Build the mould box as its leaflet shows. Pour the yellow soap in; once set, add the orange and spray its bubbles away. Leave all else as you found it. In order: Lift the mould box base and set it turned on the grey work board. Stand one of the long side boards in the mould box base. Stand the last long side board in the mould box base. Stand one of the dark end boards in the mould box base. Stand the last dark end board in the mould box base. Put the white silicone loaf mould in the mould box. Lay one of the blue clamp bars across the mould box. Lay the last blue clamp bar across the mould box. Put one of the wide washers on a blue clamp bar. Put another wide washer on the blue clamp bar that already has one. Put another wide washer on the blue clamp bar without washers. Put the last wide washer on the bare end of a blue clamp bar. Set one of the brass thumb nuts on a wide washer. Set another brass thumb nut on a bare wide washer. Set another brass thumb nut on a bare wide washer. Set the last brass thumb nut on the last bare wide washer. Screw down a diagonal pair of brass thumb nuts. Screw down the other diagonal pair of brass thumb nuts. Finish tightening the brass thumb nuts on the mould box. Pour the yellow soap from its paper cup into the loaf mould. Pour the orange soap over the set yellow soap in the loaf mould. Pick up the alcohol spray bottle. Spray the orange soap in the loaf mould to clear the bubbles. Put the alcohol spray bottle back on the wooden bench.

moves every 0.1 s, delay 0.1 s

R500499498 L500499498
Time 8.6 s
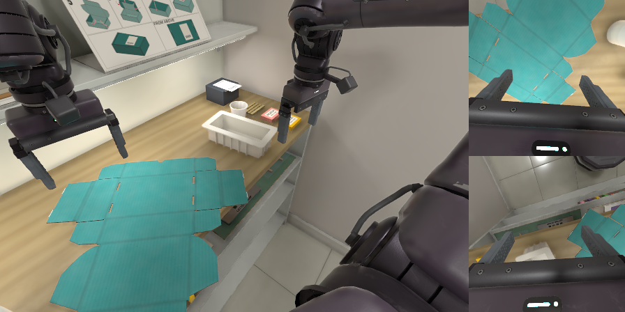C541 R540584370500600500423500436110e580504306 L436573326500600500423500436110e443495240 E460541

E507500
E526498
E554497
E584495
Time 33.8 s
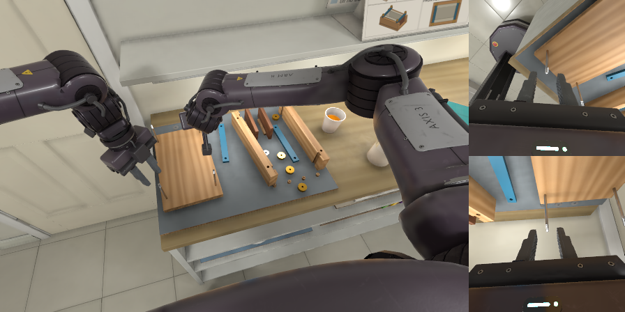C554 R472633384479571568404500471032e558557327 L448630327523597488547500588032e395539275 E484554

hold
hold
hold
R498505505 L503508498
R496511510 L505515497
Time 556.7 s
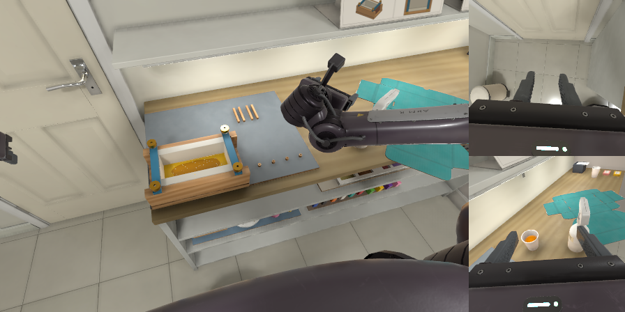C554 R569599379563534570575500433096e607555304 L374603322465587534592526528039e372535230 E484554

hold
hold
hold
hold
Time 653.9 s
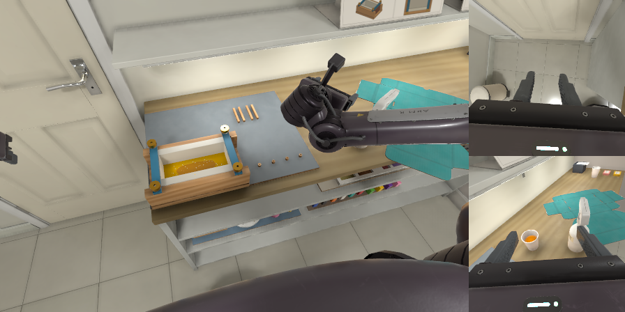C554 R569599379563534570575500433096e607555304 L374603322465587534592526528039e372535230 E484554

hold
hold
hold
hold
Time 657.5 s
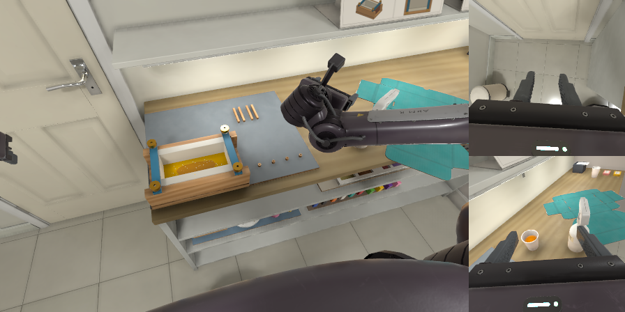C554 R569599379563534570575500433096e607555304 L374603322465587534592526528039e372535230 E484554

hold
hold
hold
hold
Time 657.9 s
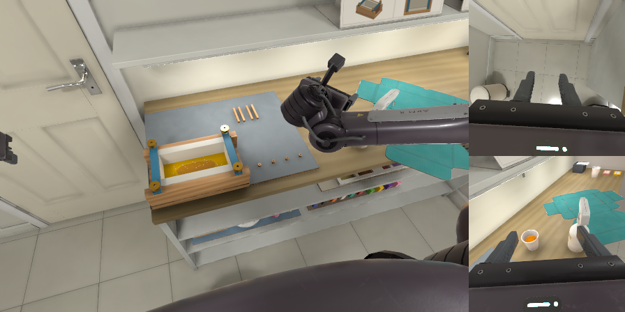C554 R569599379563534570575500433096e607555304 L374603322465587534592526528039e372535230 E484554

hold
hold
hold
hold
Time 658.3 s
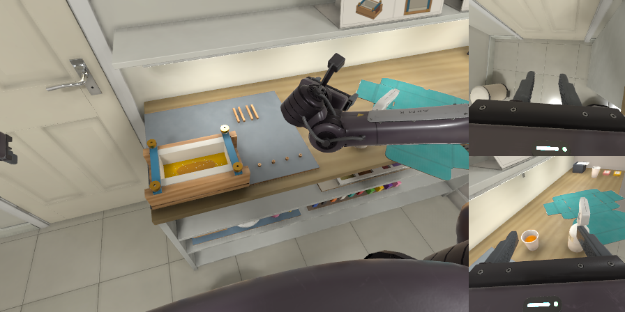C554 R569599379563534570575500433096e607555304 L374603322465587534592526528039e372535230 E484554

hold
hold
hold
hold
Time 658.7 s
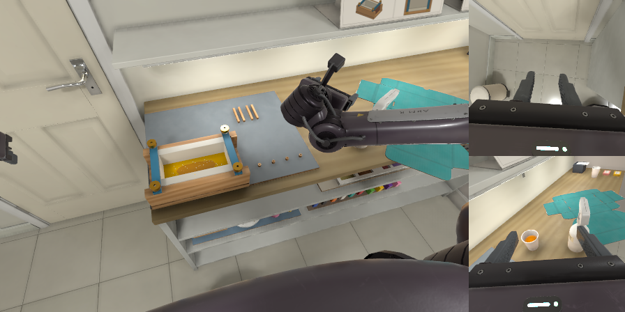C554 R569599379563534570575500433096e607555304 L374603322465587534592526528039e372535230 E484554

hold
hold
hold
hold
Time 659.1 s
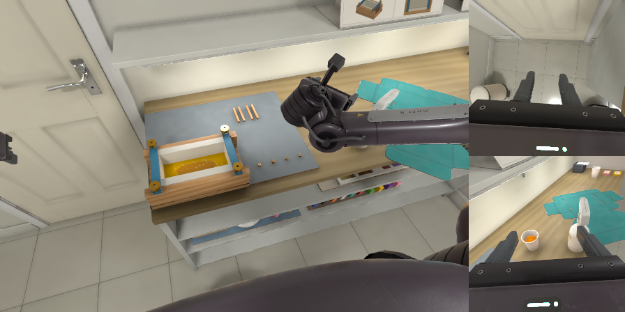C554 R569599379563534570575500433096e607555304 L374603322465587534592526528039e372535230 E484554

hold
hold
hold
hold
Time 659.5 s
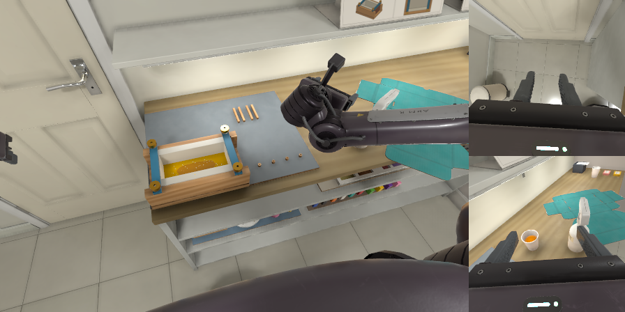C554 R569599379563534570575500433096e607555304 L374603322465587534592526528039e372535230 E484554

hold
hold
hold
hold
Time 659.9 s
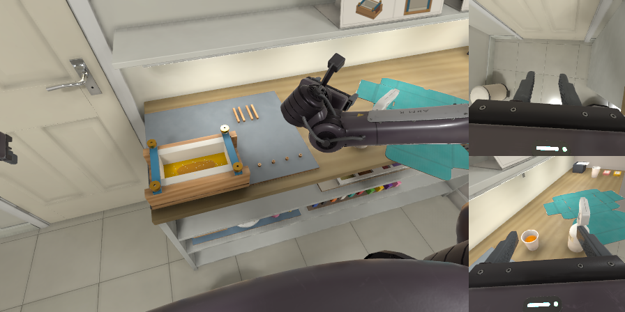C554 R569599379563534570575500433096e607555304 L374603322465587534592526528039e372535230 E484554

hold
hold
hold
hold
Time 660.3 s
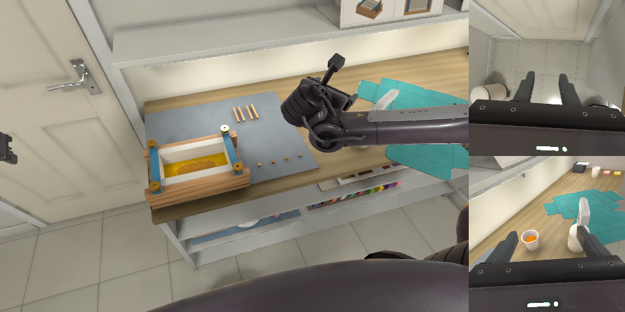C554 R569599379563534570575500433096e607555304 L374603322465587534592526528039e372535230 E484554

hold
hold
hold
hold
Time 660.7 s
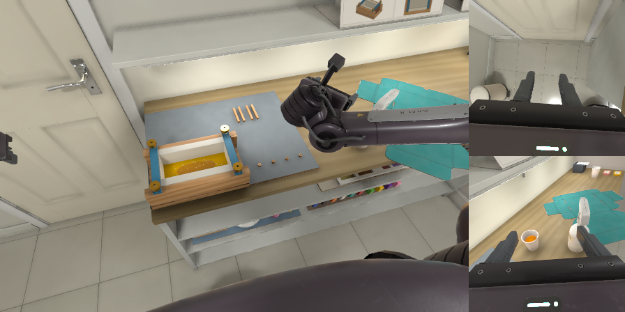C554 R569599379563534570575500433096e607555304 L374603322465587534592526528039e372535230 E484554

hold
hold
hold
hold
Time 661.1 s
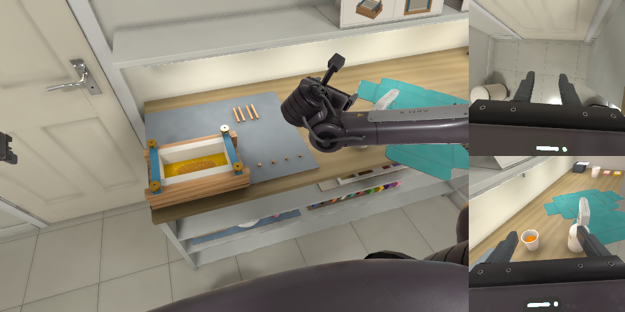C554 R569599379563534570575500433096e607555304 L374603322465587534592526528039e372535230 E484554

hold
hold
hold
hold
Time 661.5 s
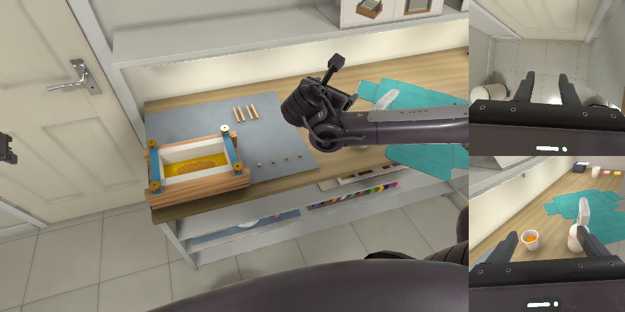C554 R569599379563534570575500433096e607555304 L374603322465587534592526528039e372535230 E484554

hold
hold
hold
hold
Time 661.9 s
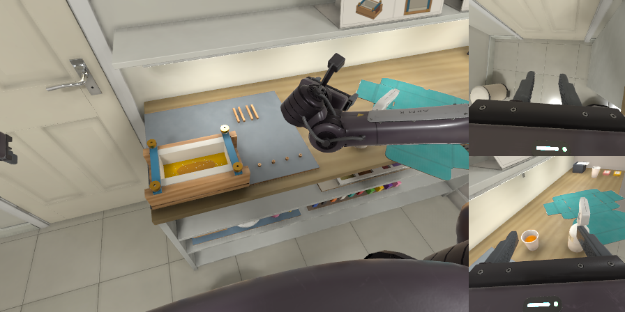C554 R569599379563534570575500433096e607555304 L374603322465587534592526528039e372535230 E484554

hold
hold
hold
hold
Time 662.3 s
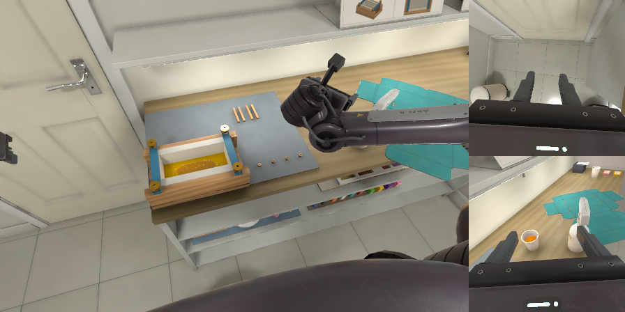C554 R569599379563534570575500433096e607555304 L374603322465587534592526528039e372535230 E484554

hold
hold
hold
hold
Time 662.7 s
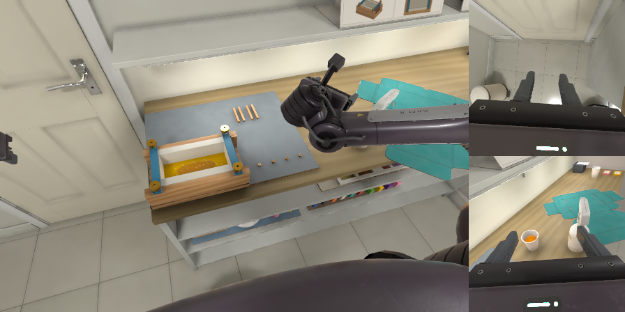C554 R569599379563534570575500433096e607555304 L374603322465587534592526528039e372535230 E484554

hold
hold
hold
hold
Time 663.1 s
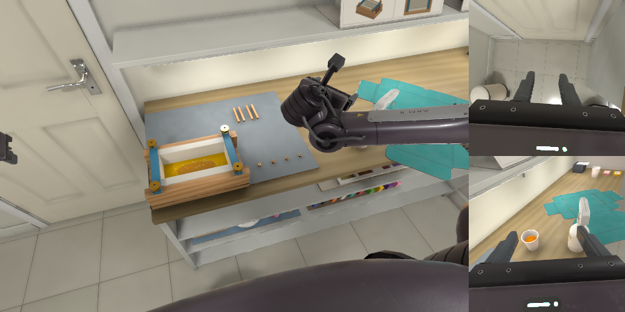C554 R569599379563534570575500433096e607555304 L374603322465587534592526528039e372535230 E484554

hold
hold
hold
hold
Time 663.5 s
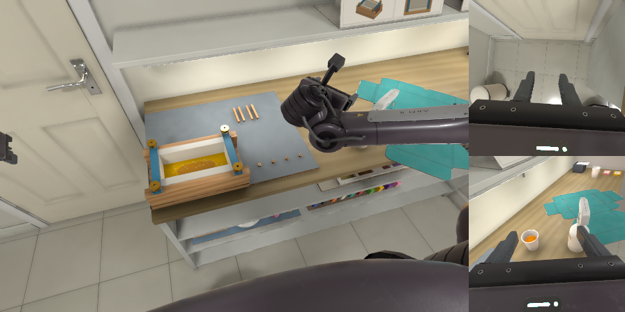C554 R569599379563534570575500433096e607555304 L374603322465587534592526528039e372535230 E484554

hold
hold
hold
hold
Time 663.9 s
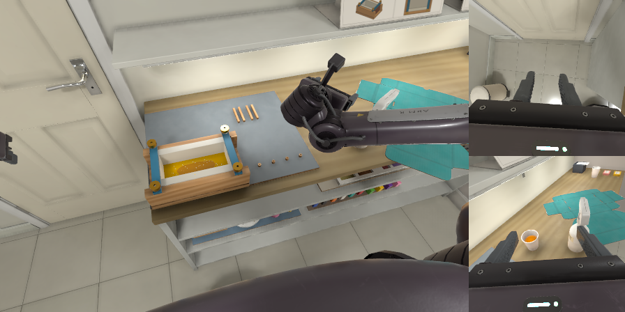C554 R569599379563534570575500433096e607555304 L374603322465587534592526528039e372535230 E484554

hold
hold
hold
hold
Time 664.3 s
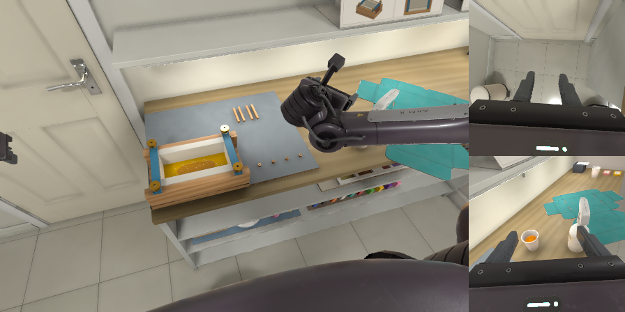C554 R569599379563534570575500433096e607555304 L374603322465587534592526528039e372535230 E484554

hold
hold
hold
hold
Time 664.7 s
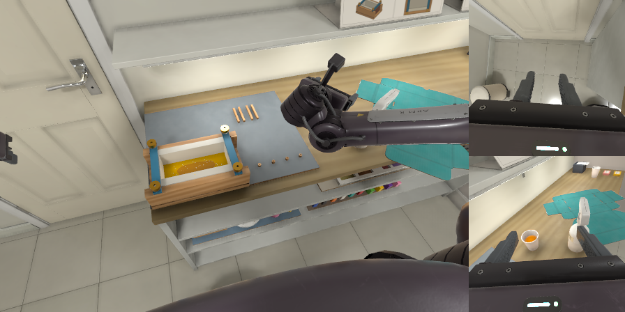C554 R569599379563534570575500433096e607555304 L374603322465587534592526528039e372535230 E484554

hold
hold
hold
hold
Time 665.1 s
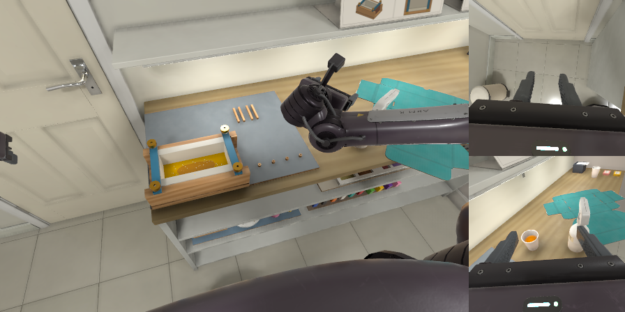C554 R569599379563534570575500433096e607555304 L374603322465587534592526528039e372535230 E484554

hold
hold
hold
hold
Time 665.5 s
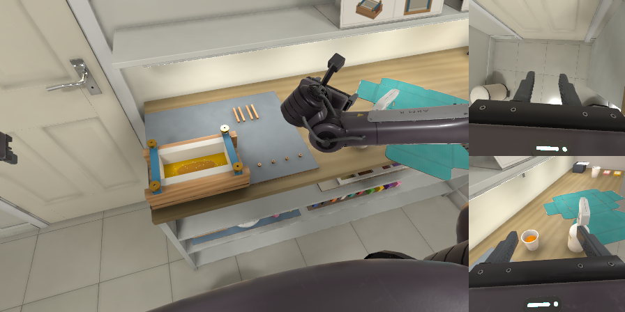C554 R569599379563534570575500433096e607555304 L374603322465587534592526528039e372535230 E484554

hold
hold
hold
hold
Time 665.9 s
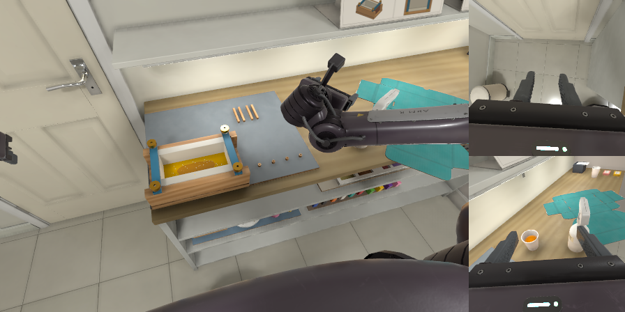C554 R569599379563534570575500433096e607555304 L374603322465587534592526528039e372535230 E484554

hold
hold
hold
hold
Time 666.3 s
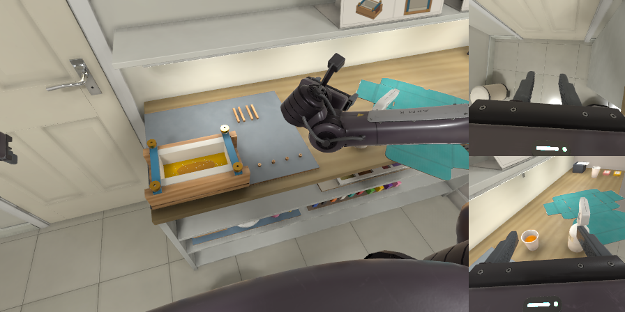C554 R569599379563534570575500433096e607555304 L374603322465587534592526528039e372535230 E484554

hold
hold
hold
hold
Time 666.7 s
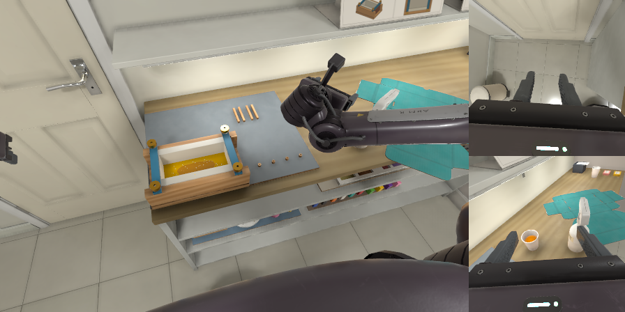C554 R569599379563534570575500433096e607555304 L374603322465587534592526528039e372535230 E484554

hold
hold
hold
hold
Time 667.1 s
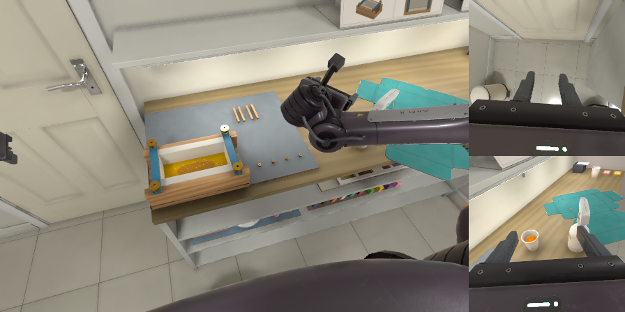C554 R569599379563534570575500433096e607555304 L374603322465587534592526528039e372535230 E484554

hold
hold
hold
hold
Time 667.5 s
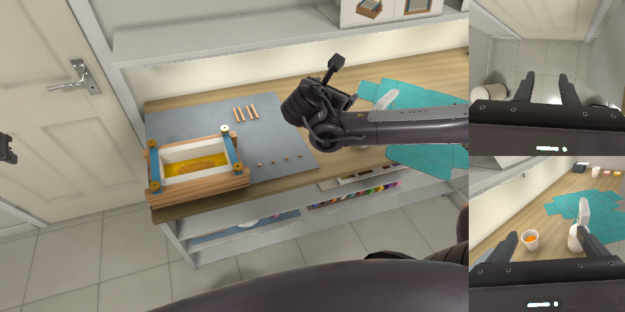C554 R569599379563534570575500433096e607555304 L374603322465587534592526528039e372535230 E484554

hold
hold
hold
hold
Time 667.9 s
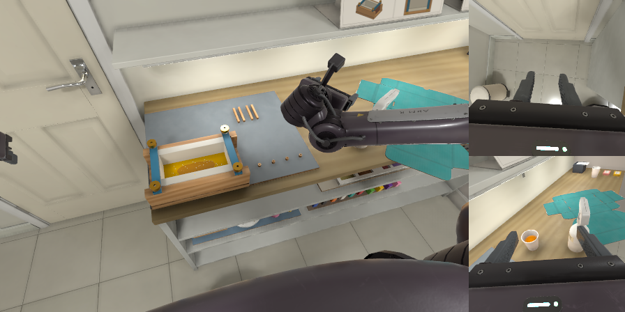C554 R569599379563534570575500433096e607555304 L374603322465587534592526528039e372535230 E484554

hold
hold
hold
hold
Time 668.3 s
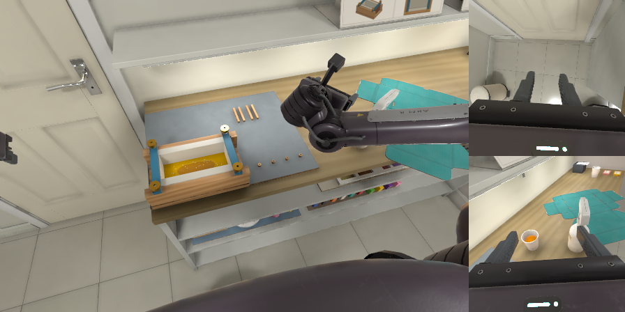C554 R569599379563534570575500433096e607555304 L374603322465587534592526528039e372535230 E484554

hold
hold
hold
hold
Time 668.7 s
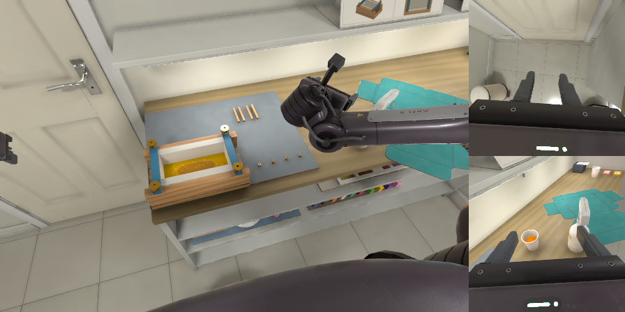C554 R569599379563534570575500433096e607555304 L374603322465587534592526528039e372535230 E484554

hold
hold
hold
hold
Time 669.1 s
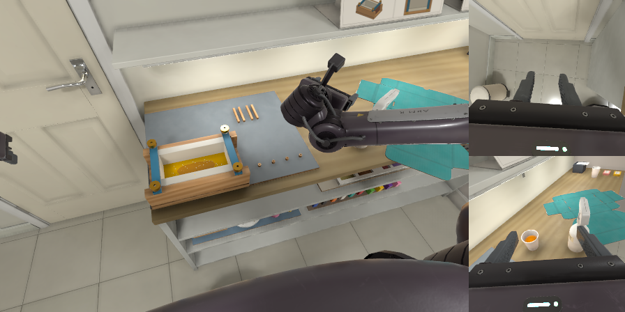C554 R569599379563534570575500433096e607555304 L374603322465587534592526528039e372535230 E484554

hold
hold
hold
hold
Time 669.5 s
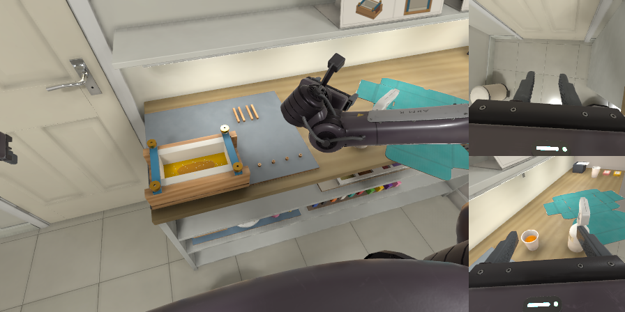C554 R569599379563534570575500433096e607555304 L374603322465587534592526528039e372535230 E484554

hold
hold
hold
hold
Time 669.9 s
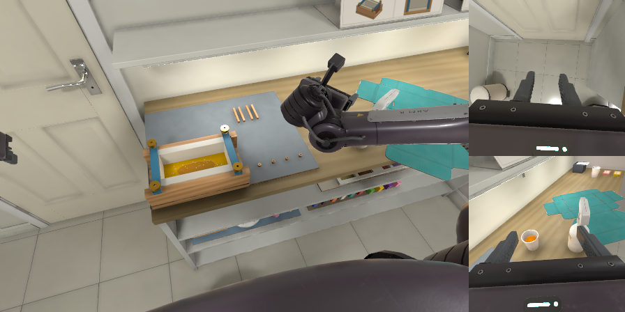C554 R569599379563534570575500433096e607555304 L374603322465587534592526528039e372535230 E484554

hold
hold
hold
hold
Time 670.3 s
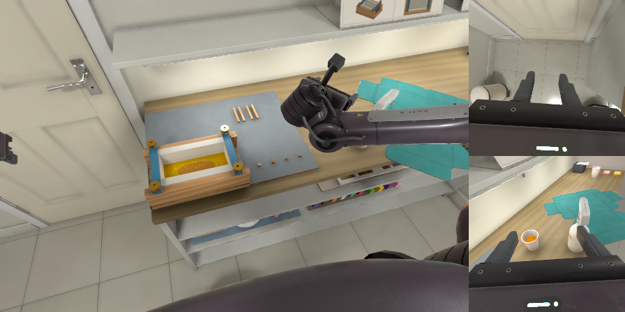C554 R569599379563534570575500433096e607555304 L374603322465587534592526528039e372535230 E484554

hold
hold
hold
hold
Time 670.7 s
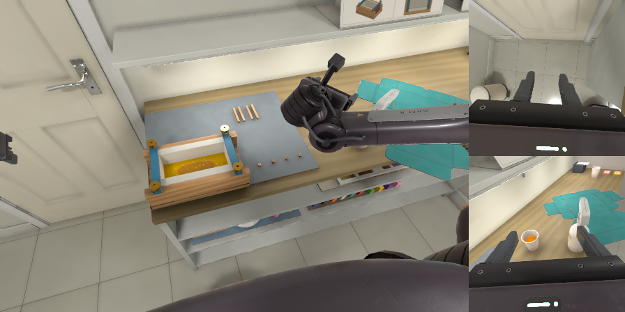C554 R569599379563534570575500433096e607555304 L374603322465587534592526528039e372535230 E484554

hold
hold
hold
hold
